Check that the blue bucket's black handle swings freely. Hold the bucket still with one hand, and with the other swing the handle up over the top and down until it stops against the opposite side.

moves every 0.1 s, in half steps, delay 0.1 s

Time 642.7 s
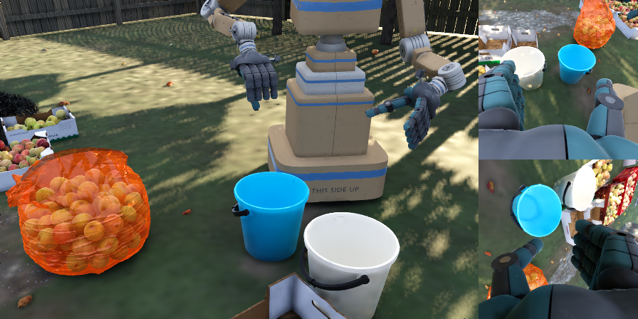C526 R510609596517578440522438425063t500454680i543543683m514543683r486543683l457543683e470546712 L621624567419549468459491591156t500597680i543407683m514407683r486407683l457407683e673582671

R501546502e502540496 L501546502e502542496
R501540502e495532492 L501540502e503542498
R499536503e489528490 L500536500e503544498
R499542503e495532492 L501542502e502544496
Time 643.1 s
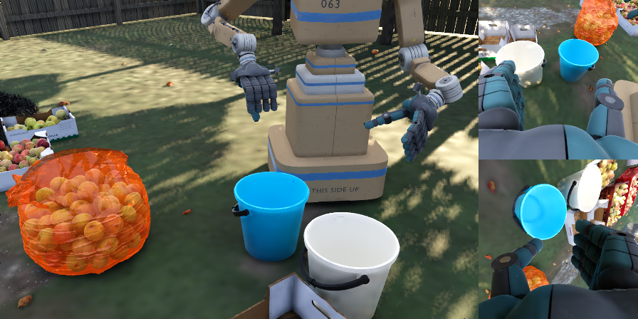C526 R510618596517578440521438425063t500454680i543543683m514543683r486543683l457543683e470552712 L621633567419549468459491591156t500597680i543407683m514407683r486407683l457407683e674589671

R501540502e493532490 L501540502e502544496
R501538502e493532490 L501538502e503544498
R501540502500500500500e493532490 L501540502501500502500e502544496
R501538502e492528488 L501540502e504544495
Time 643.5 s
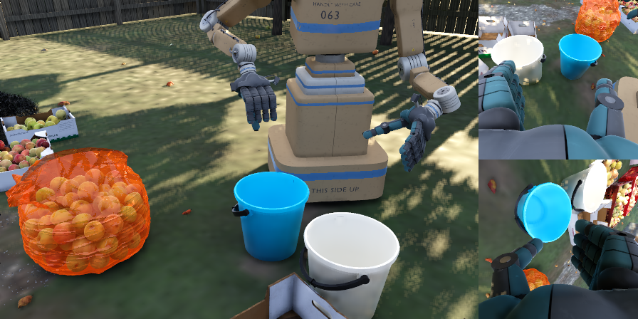C526 R510628597517578440521438425063t500454680i543543683m514543683r486543683l457543683e468558711 L621642568419549468459491591156t500597680i543407683m514407683r486407683l457407683e675598671

R501538502e492528488 L501540502e503544498
R501536502e490526488 L501538502e503544498
R499540503e492528488 L499540503e503544498
R498540501e492530488 L500538500e502544496
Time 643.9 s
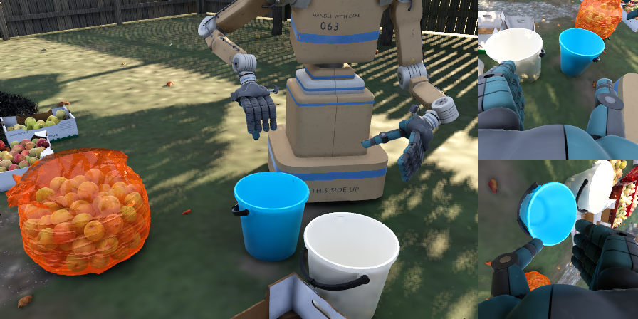C526 R510637597518578440521438425063t500454680i543543683m514543683r486543683l457543683e466563709 L621652568419549468459491591156t500597680i543407683m514407683r486407683l457407683e676608671

R501536502e491526487 L500538500e503542498
R501536502e490526485 L500538500e505542497
R500540500e494530487 L500540500e503542498
R500540500e494530487 L501540502e505542497
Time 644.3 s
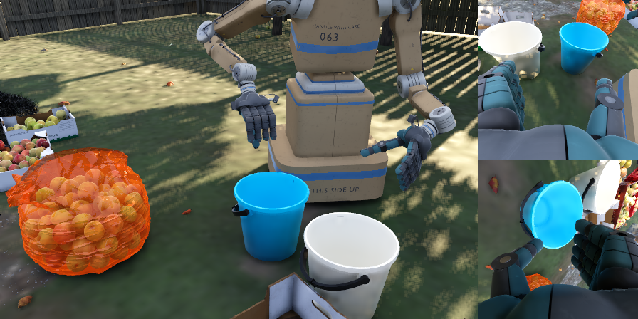C526 R510647597518578440521438425063t500454680i543543683m514543683r486543683l457543683e464570706 L621662568419549468459491591156t500597680i543407683m514407683r486407683l457407683e677619671

R500534500e489522483 L501534502e505542497
R499536503e492524484 L500536500e505542497
R500536500e492524484 L500536500e505542497
R500536500e492524484 L503538501e505542497
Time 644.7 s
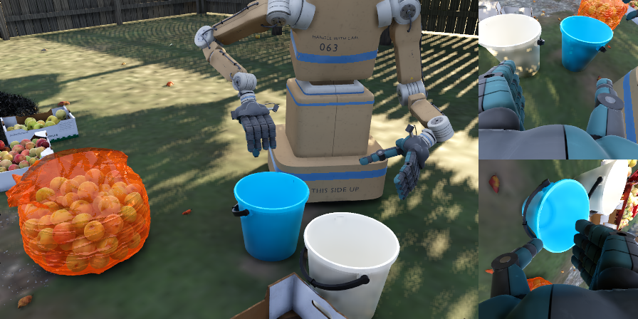C526 R510656597518578440521438425063t500454680i543543683m514543683r486543683l457543683e461574703 L621671568419549468459491591156t500597680i543407683m514407683r486407683l457407683e678628670

R500534500e492524484 L502536499e507540496
R500530500e490518480 L499530498498500501500e505540497
R500522500e481504472 L499520498e508538497
R500512500498500501500e480498473 L502512499497500499500e508530497
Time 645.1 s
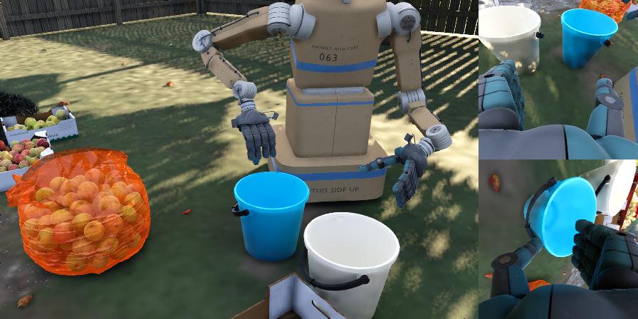C526 R510663596518578440521438425063t500454680i543543683m514543683r486543683l457543683e460577700 L621677567419549468459491591156t500597680i543407683m514407683r486407683l457407683e679635670

R500502500e491500487 L502502499
Re501504497
L500498500
hold
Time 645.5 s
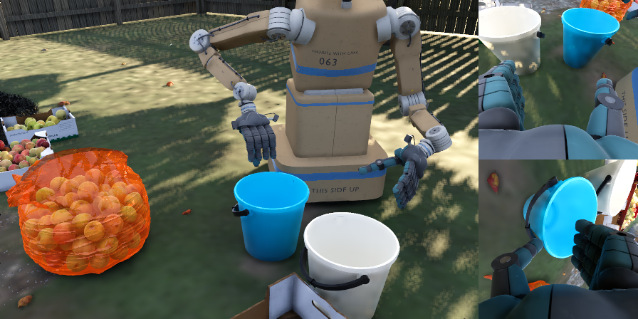C526 R511664596517578440522437425063t500454680i543543683m514543683r486543683l457543683e457576697 L621678567419549467459492591156t500597680i543407683m514407683r486407683l457407683e681638670

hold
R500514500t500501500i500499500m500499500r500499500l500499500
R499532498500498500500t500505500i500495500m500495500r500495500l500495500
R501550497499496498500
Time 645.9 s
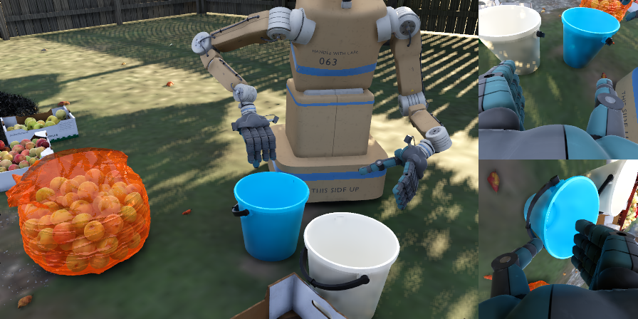C526 R510668596517578440522437425062t500455680i543542683m514542683r486542683l457542683e461582701 L621678567419549467459492591156t500597680i543407683m514407683r486407683l457407683e680638670

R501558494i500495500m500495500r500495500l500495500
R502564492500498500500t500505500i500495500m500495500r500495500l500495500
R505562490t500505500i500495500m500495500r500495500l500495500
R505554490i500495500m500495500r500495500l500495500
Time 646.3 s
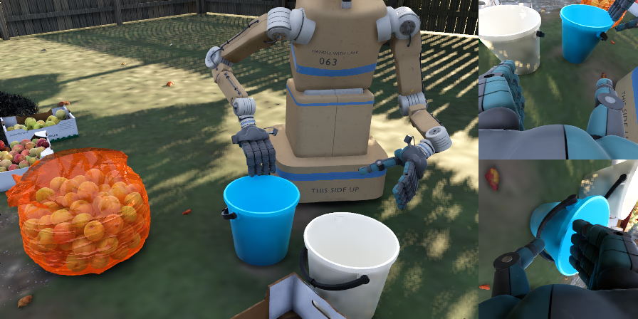C526 R511680594519577440523437426052t500459680i543537683m514537683r486537683l457537683e472595706 L621678567419549467459492591156t500597680i543407683m514407683r486407683l457407683e680638670

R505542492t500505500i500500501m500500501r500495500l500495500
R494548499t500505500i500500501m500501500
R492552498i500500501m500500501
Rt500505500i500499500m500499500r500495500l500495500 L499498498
